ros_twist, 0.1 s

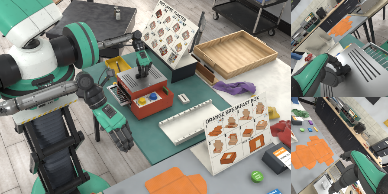R 481 87 521, 0 0 -100, 94 34 0, 96, tips 15 -12 123, 21 106 124, 4 106 125, -13 107 122, -28 104 102. L -71 594 188, 2 -1 -100, -99 11 -2, 18, tips 15 -31 125, 23 -64 126, 6 -63 126, -10 -43 56, -22 -41 51. Base. Camera 1060 -255 1320, -58 45 -68, 58 81 4

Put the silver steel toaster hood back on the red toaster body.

right_twist: {linear: {x: 0.000, y: 0.000, z: 0.000}, angular: {x: 0.00, y: 0.00, z: 0.00}}
right_gripper: {position: 0.096}
right_thumb: {thumb_x: 0.000, thumb_y: 0.000, thumb_z: 0.000}
right_index: {index_x: 0.000, index_y: 0.000, index_z: 0.000}
right_middle: {middle_x: 0.000, middle_y: 0.000, middle_z: 0.000}
right_ring: {ring_x: 0.000, ring_y: 0.000, ring_z: 0.000}
right_little: {little_x: 0.000, little_y: 0.000, little_z: 0.000}
left_twist: {linear: {x: 0.000, y: 0.000, z: 0.000}, angular: {x: 0.00, y: 0.00, z: 0.00}}
left_gripper: {position: 0.029}
left_thumb: {thumb_x: 0.000, thumb_y: 0.026, thumb_z: 0.000}
left_index: {index_x: 0.000, index_y: -0.023, index_z: 0.000}
left_middle: {middle_x: 0.000, middle_y: -0.026, middle_z: 0.000}
left_ring: {ring_x: 0.000, ring_y: 0.011, ring_z: 0.020}
left_little: {little_x: -0.006, little_y: 0.005, little_z: 0.021}
cmd_vel: {linear: {x: 0.000, y: 0.000}, angular: {z: 0.00}}
